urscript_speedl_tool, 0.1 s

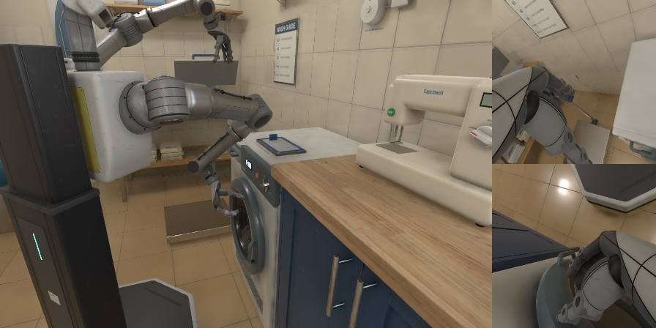R -36 571 1000, 92 34 -19, -39 81 -43, 46, tips 11 7 136, 25 69 135, 7 69 135, -11 69 132. L -105 -11 1334, 0 100 0, -45 0 -89, 104, tips 9 10 133, 25 -112 135, 6 -113 135, -11 -113 131. Camera 1211, 0 35 94, 100 0 0

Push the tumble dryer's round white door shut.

speedl(in_tool([0.094, 0.000, -0.165, 0.00, 0.00, 0.00]), a=5) # right
rq_move(152) # right
set_thumb([0.024, 0.130, 0.001]) # right
set_index([0.000, 0.000, 0.000]) # right
set_middle([0.000, 0.000, 0.000]) # right
set_ring([0.000, 0.000, 0.000]) # right
speedl(in_tool([-0.002, 0.005, -0.005, 0.00, 0.00, 0.00]), a=5) # left
rq_move(0) # left
set_thumb([0.000, 0.000, 0.000]) # left
set_index([0.000, 0.000, 0.000]) # left
set_middle([0.000, 0.000, 0.000]) # left
set_ring([0.000, 0.000, 0.000]) # left
